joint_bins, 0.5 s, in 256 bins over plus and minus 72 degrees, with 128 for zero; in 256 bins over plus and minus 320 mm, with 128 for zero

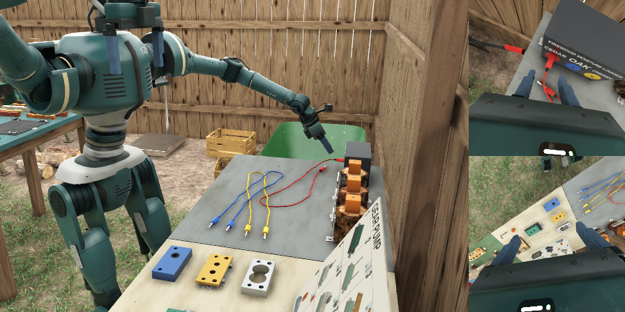R joints 142 44 -106 101 -50 104 -123, 370 -199 501, 0 0 -100, 0 100 0, 110. L joints 27 76 -46 72 -117 38 35, 473 649 87, 49 29 -82, 51 -86 0, 46. Torso joints 468. Base. Camera 1039 -828 626, -53 78 -35, 83 56 -1

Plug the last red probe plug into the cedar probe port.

128 128 128 128 128 128 128 255 135 112 131 133 87 172 200 107 128 128 128 128
